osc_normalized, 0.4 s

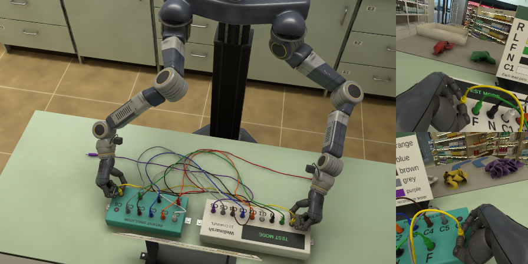R 660 -296 58, 30 64 -71, 91 -42 1, 1, tips 19 34 106, 19 57 108, 7 45 63, -10 43 56, -22 41 51. L 669 309 73, 35 -67 -66, -90 -43 -4, 1, tips 18 -35 105, 19 -58 108, 7 -45 63, -10 -43 56, -22 -42 51. Base. Camera 1362 103 1427, -60 -10 -80, -18 98 1

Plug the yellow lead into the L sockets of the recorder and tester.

[0.001, -0.003, 0.013, -0.137, 0.068, 0.000, 0.84, 0.000, -0.036, 0.007, -0.009, 0.037, 0.007, 0.000, -0.003, 0.009, 0.000, -0.004, 0.007, 0.000, 0.000, 0.000, -0.001, 0.003, 0.012, 0.123, 0.067, 0.001, 0.86, -0.001, 0.040, 0.015, -0.006, -0.034, 0.008, 0.000, 0.000, 0.000, 0.000, 0.000, 0.000, 0.000, 0.000, 0.000, 0.000, 0.000, 0.000]
